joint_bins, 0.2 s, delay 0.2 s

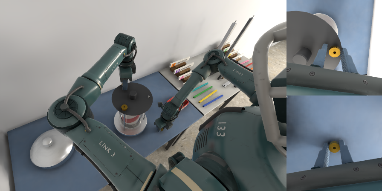R joints 85 15 -129 108 -111 55 -77, 323 -53 15, 1 0 -100, -1 -100 0, 25. L joints 91 22 -84 81 -90 97 -54, 518 87 281, 0 0 -100, 93 -38 0, 33. Torso joints 408. Base. Camera 122 315 766, 47 -43 -77, -56 -82 11

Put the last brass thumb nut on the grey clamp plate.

128 128 128 128 128 128 128 44 128 128 128 128 128 129 219 77 128 128 128 128
